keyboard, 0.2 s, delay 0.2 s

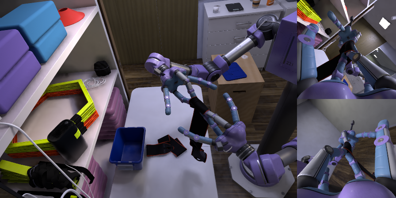R 94 578 572, 53 14 -84, -13 99 8, 0, tips 0 -12 175, 124 0 174, 0 8 173, -116 0 177. L 131 607 515, -54 -18 83, -4 -97 -23, 0, tips 0 9 183, 115 0 177, 0 -8 183, -116 0 177. Camera 1140, -10 69 71, 99 15 0

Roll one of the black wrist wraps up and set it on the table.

-
